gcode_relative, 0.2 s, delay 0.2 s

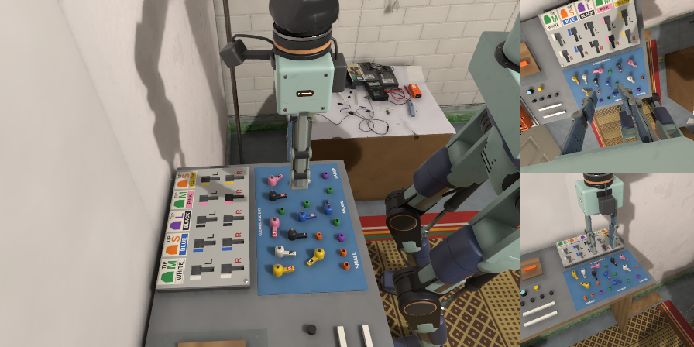R 425 222 138, -1 -1 -100, 14 -99 1, 48. Base. Camera 416 611 514, 11 -69 -72, -99 -13 -4

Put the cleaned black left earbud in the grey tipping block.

G91 G1 X0.2 Y4.6 Z-11.1 A0.0 B0.1 C0.3 S23.0
